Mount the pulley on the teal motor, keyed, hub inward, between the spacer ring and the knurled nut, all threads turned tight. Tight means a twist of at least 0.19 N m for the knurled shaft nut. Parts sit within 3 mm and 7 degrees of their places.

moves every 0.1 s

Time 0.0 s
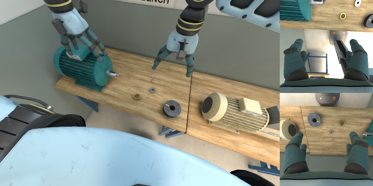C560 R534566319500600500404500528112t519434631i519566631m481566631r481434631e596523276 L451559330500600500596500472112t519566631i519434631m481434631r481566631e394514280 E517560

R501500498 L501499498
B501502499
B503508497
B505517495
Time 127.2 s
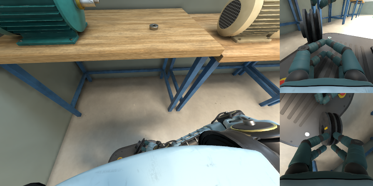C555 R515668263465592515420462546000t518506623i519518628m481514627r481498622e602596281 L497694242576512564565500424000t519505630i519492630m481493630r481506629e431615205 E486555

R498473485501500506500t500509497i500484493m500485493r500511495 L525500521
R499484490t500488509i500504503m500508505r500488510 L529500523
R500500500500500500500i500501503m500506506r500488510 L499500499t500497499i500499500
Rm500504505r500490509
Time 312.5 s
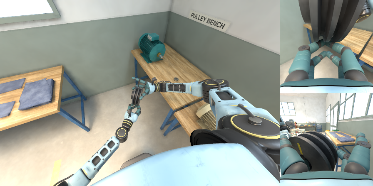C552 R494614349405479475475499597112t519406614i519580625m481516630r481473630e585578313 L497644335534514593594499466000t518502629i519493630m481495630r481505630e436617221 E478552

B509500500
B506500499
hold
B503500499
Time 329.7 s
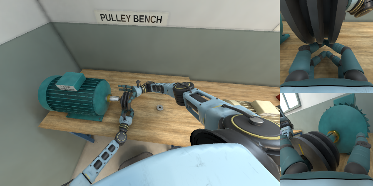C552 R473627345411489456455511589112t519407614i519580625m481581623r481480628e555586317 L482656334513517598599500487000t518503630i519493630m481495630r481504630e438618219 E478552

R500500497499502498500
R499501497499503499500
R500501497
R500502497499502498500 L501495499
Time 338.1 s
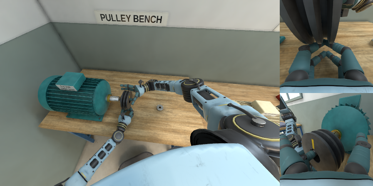C552 R478626344411497454454501589112t519407614i519580625m481581623r481484624e564582319 L483655335522518596598499478000t518502629i519493631m481495630r481504630e434617220 E478552

Rr500492503
Rr500493503
Rr500494503
Rr500494503
Rr500494503
R499495496500500500500
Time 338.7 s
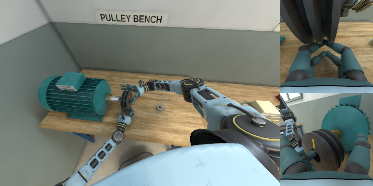C552 R478626344411497454454501589112t519407614i519580625m481581623r481485625e564582319 L482655335522518596598499478000t518502629i519493631m481495630r481504630e434617220 E478552

R499495495501500500500r500492503
R499495495502500500500r500491503
R499494494503500500500r500489503 L500494500
R499494493505500499500r500488503 L500493500
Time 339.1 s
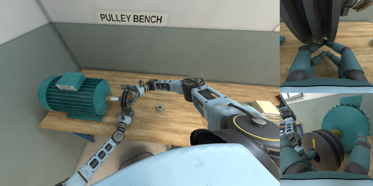C552 R478626344411498454454498589112t519407614i519580625m481581623r481485625e565581319 L483655335522518596598499478000t518502629i519493631m481495630r481504630e434617220 E478552

R499493492506500499500
R499493491506500499500r500488503
R499494491505500500500 L500493500
R499494493503500500500
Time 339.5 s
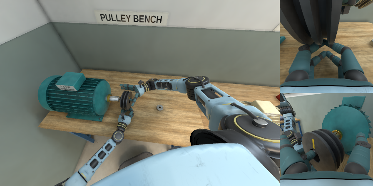C552 R478625342411502454454492588112t519407614i519580625m481581623r481483625e568579319 L482655335522517596598499478000t518502629i519493631m481495630r481504630e434617220 E478552

R498494494502500500500 L500494500
R498494495 L500496500
R499493495r500492503 L500499500
R499492495r500493503 L500500500
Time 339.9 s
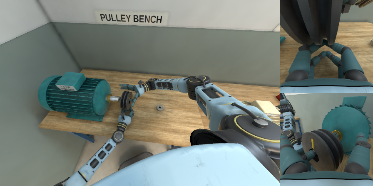C552 R478625342411504454454490588112t519407614i519580625m481581623r481482626e569578319 L483655335522517596598499478000t518502629i519493631m481495630r481504630e434617220 E478552

R499491495r500495503 L500501499
R499490496r500497502 L499501499
Rr500498502 L498501499500499501500
Rr500500501 L496500500500498501500
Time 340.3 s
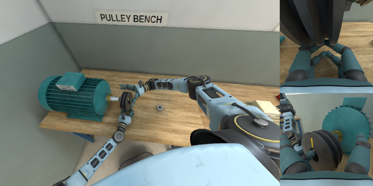C552 R478624342411503454454490588112t519407614i519580625m481581623r481480628e570578319 L482656335521517596598500479000t518502629i519493631m481495630r481504630e434617221 E478552

R499491497r500502501 L495499501500497501500
Rr500503499 L494499501500496501500
Rr500504498 L494498501500496501500
L494499500499496500500
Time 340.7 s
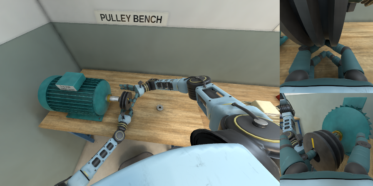C552 R478625341411503454454490588112t519407614i519580625m481581623r481484627e569579319 L481656337517517597599500483000t518502629i519493631m481495630r481504630e435617221 E478552

Rr500500498
Rr500497498
Rr500494499
Rr500492500
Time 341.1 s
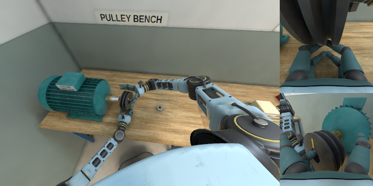C552 R478625342411503454454490588112t519407614i519580625m481581623r481483625e569579319 L480656337515517597599500485000t518502629i519493631m481495630r481504630e436618221 E478552

Rr500491502
Rr500493503
Rr500499502 L499499498
Rr500505502 L500500498
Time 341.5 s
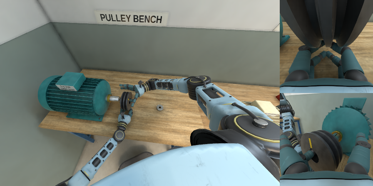C552 R478624342411503454454489588112t519407614i519580625m481581623r481477627e570579319 L480656337515517597599500485000t518502629i519493631m481495630r481504630e436618221 E478552

Rr500505502 L500500499500503501500
L501500500500506501500
Rr500509499 L501499501500508500500
Rr500512496 L501500500500509500500
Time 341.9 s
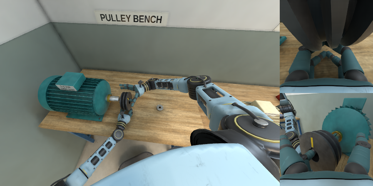C552 R478624342411503454454490588112t519407614i519580625m481581623r481479629e570578319 L480657338521517596598500478000t518502629i519493631m481495630r481504630e434617223 E478552

Rr500511496 L500499500
L500498498
R499492497500500499500 L499495498t501487492i500523486m500523486r500478486
R500492496502499498500r500505497 L500493497t501493497i500514493m500514493r500487493
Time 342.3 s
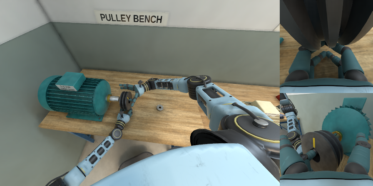C552 R478624341411504454454489588112t519407614i519580625m481581623r481483628e570578319 L481656338525517595597500474000t518502629i519492631m481495630r481505630e432616224 E478552

R500492495505499498500r500503497 L500492497t501500500i500504498m500504498r500497498e497499501
R500493494508499497500r500501497 L500491497t500501500i500502498m500502499r500498499e497499501
R499493494509500497500 L500491498e498499501
R499493494509500496500r500505497 L500492498t500496498i500509496m500508496r500492496e501500500
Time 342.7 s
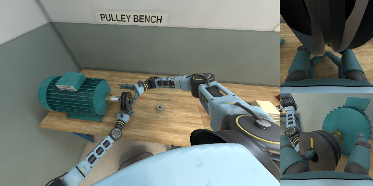C552 R477623341412511454453482586112t519407614i519580625m481581623r481476627e572575320 L480655338525518595597500474000t518505630i519490631m481493631r481506631e431616224 E478552

R500494494507500497500r500510497 Lt500487493i500522488m500521488r500480488
R501495496506500497500r500512496 L500494497t500480488i500532479m500531479r500470479
R501497497503499498500 Li500532479
L499495496501499501500
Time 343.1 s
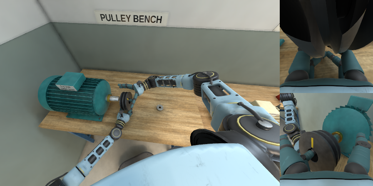C552 R477623340412515454452477585112t519407614i519580625m481581623r481478627e574573320 L481655338525518595597500474000t518501629i519492631m481495630r481505630e431616224 E478552

R500497498500497500500 L499495495501498501500r500470480
R500497497500497500500 L498494494501497501500t501483490
R500497497501496501500 L499494493501496501500
R500497497501495501500 L498494493501495502500t501482490i500532479m500530480
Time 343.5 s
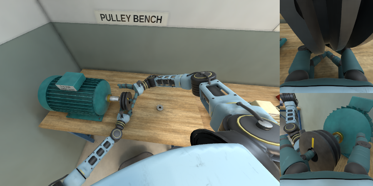C552 R477623340414515451449477583112t519407614i519580625m481581623r481478627e572574321 L480655337522518596598501478000t518501629i519492631m481495630r481505630e432616222 E478552

R500497497501494501500r500511496 L498493493501494502500
R500497497500494501500 L498493492501494503500
R500498498500495501500 L498494492501494502500
R499498497500495501500r500510497 L498490492501494503500
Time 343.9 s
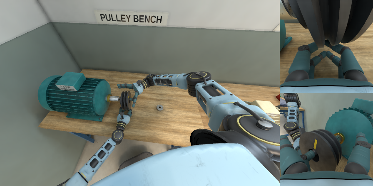C552 R477623340417513445444476579112t519407614i519580625m481581623r481482625e568575321 L479654336514518597599503485000t518501629i519491631m481495630r481505630e435617219 E478552

R499498496500495501500 L499490493501495502500
R499497496500495501500 L500490494501495502500
hold
R499498495500498500500 L500493497501498502500
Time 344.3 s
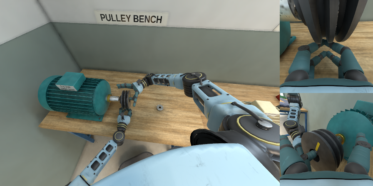C552 R477623341420512441440475576112t519407614i519580625m481581623r481488624e564576321 L478653334509518598599504490000t518501629i519491631m481495630r481505630e437618217 E478552

R499498495500499500500
L501494497
hold
hold
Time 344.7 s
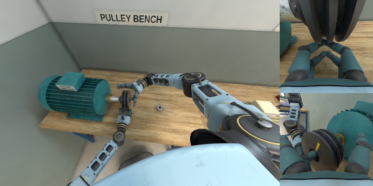C552 R477623341421512441440474576112t519407614i519580625m481581623r481488624e563576321 L478653334508519598599504491000t518501629i519491631m481495630r481505630e437618217 E478552

hold
R499497494501500500500 L501494499502500501500
L500495499
R499498494502501500500 L500495500503501501500
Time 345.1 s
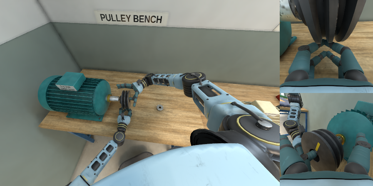C552 R477623340420512441440474575112t519407614i519580625m481581623r481488624e563576321 L478653334508518598599504491000t518501629i519491631m481495630r481505630e437618217 E478552

R499498494503502500500 L500495500503502502500
R499498493504503500500r500502499 L500495501503503502500
R499497493505503500500 L499495501503504502500
R499497493505503500500 L499496502504504502500
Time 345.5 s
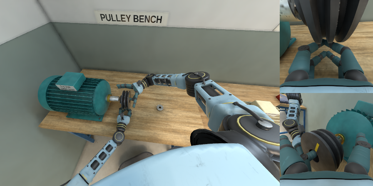C552 R477623340419515444442470576112t519407614i519580625m481581623r481488623e566575321 L478654335511515598599506488000t518501629i519491631m481495630r481505630e435618218 E478552

R499497493505503500500e507494501 L499496502504503502500
R499497493504503500500 L499495502504503501500
R499498494504503500500 L499495501503503501500
R499498494503502500500 L499495500
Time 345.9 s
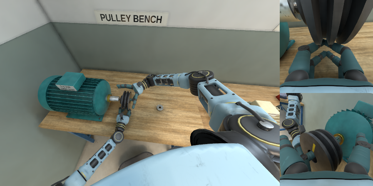C552 R477623339417517448445465576112t519407614i519580625m481581623r481486624e570573321 L477654336515512598599507484000t518501629i519491631m481495630r481505630e433617221 E478552

L500495500502501501500t501482489
hold
hold
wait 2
R498497496
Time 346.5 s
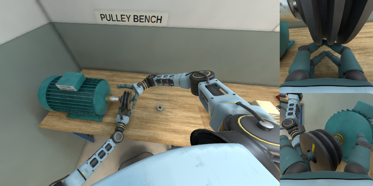C552 R477623339416517448446464576112t519407614i519580625m481581623r481486624e571573321 L477654336515511598598507484000t518501629i519491631m481495630r481505630e432617222 E478552

R497497497500500498500 L499494499500500500500
R496497498499500497500 L498494499500500499500
R495497498 L498494499500500498500
R495497498498500497500 L498494499501499498500
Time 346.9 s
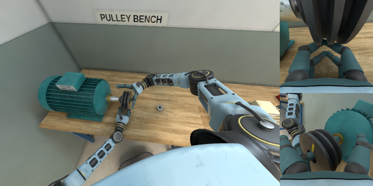C552 R476623339417518448445465576112t519407614i519580625m481581623r481486624e569573322 L477654337516511598598506484000t518501629i519491631m481495630r481505630e432616222 E478552

R495497498498500497500 L498494499501499498500
R495497498 L498494499
R496497498499500497500 L499494499500500499500
R497497497 L499494499500500499500
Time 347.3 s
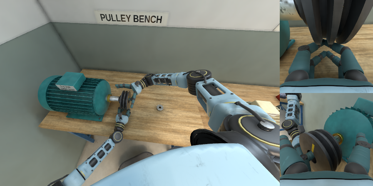C552 R474623340417519447444468576112t519407614i519580625m481581623r481486624e567573322 L476654337515511598599504484000t518501629i519491631m481495630r481505630e431616222 E478552

R498497497
hold
hold
hold
R498497496499499498500 L500494498501499500500
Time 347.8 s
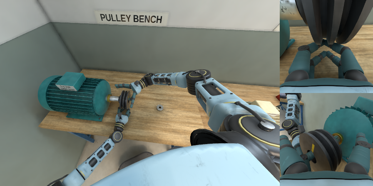C552 R474623340417519447444469576112t519407614i519580625m481581623r481486624e567573322 L476654337515511598599502484000t518501629i519491631m481495630r481505630e431616222 E478552

R497497497
R496497497 L499495498
L498495498
R497497496 L497494498t501483489
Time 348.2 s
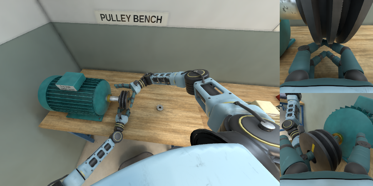C552 R473623340418520446443470576112t519407614i519580625m481581623r481486624e565573322 L475654337515511598599502485000t518501629i519491631m481495630r481505630e431616222 E478552

R497497496 L497494498500500500500
R496497497 L497494499t501482489
R496497497 L496494499
R495497497 L496494499
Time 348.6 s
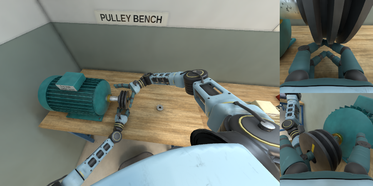C552 R472623341418520446443470576112t519407614i519580625m481581623r481486624e564573322 L474654337515511598599501485000t518501629i519491631m481495630r481505630e431616222 E478552

R495497496 L495494499
R495497496 L495495499
R496497497 L496495499
hold
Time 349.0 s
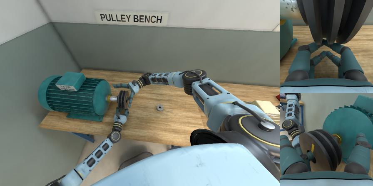C552 R470623341418520446443470576112t519407614i519580625m481581623r481486624e563573323 L473654337515511598599501485000t518501629i519491631m481495630r481505630e430616222 E478552

hold
hold
R498497496 L498495499
R497497496
R496497496 L496495499
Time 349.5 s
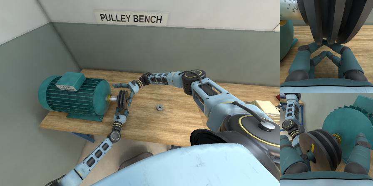C552 R470623341418520446443470576112t519407614i519580625m481581623r481486624e562573323 L472654337515511598599501485000t518501629i519491631m481495630r481505630e429616222 E478552

R495498497 L496495498
R495498497 L496495498
R496498497 L496495498
R497498497 L497495499
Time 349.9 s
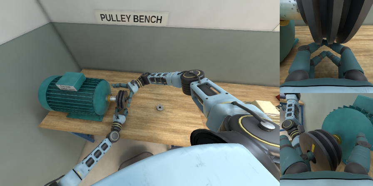C552 R469623341418520446443470576112t519407614i519580625m481581623r481486624e561573323 L471654337515511598599501485000t518501629i519491631m481495630r481505630e429616222 E478552

R497498497 L497496499
hold
R498498496
hold
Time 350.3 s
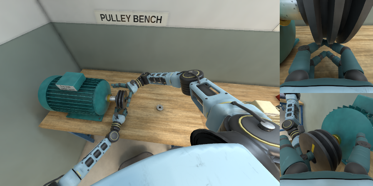C552 R468623341418520446443470576112t519407614i519580625m481581623r481486624e560574323 L470654338515511598599501485000t518501629i519491631m481495630r481505630e428616222 E478552

hold
hold
R500499496 L499495498
R501500496
R504500496 L500494498
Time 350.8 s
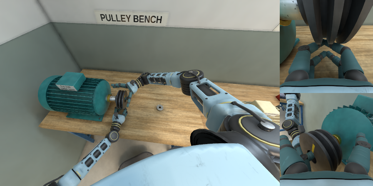C552 R468623341418520446443470576112t519407614i519580625m481581623r481487624e560574323 L470654337515511598599501485000t518501629i519491631m481495630r481505630e428615222 E478552

R506501496
R509501496
R511502495
R515503495
